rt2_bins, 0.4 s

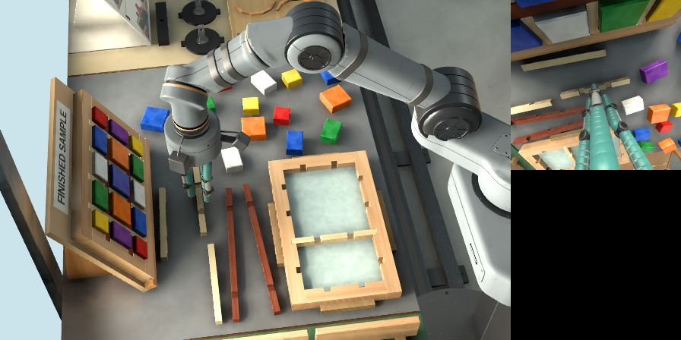R 612 -161 42, -1 0 -100, 51 -86 0, 24. Base. Camera 589 786 1351, -5 -60 -80, -99 12 -2

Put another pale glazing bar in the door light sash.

0 128 127 116 128 128 128 191 128 128 128
